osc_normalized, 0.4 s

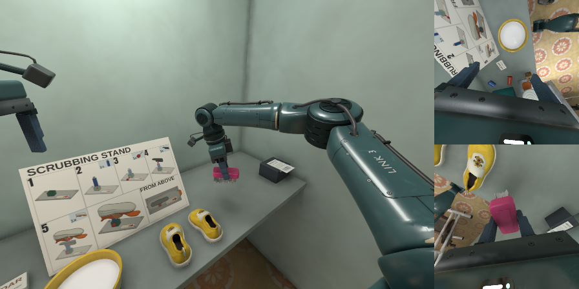R 532 -245 192, -11 -26 -96, 91 -41 1, 41. L 450 195 371, 4 7 -100, -96 29 -1, 110. Base. Head -23 23. Camera 115 -36 494, 85 -36 -39, -39 -92 0

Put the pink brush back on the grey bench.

[0.106, -0.104, -0.531, -0.053, 0.031, 0.262, 0.53, 0.000, 0.000, 0.000, 0.000, 0.000, 0.000, -1.00, 0.000, 0.000, 0.000, 0.000, 0.000]
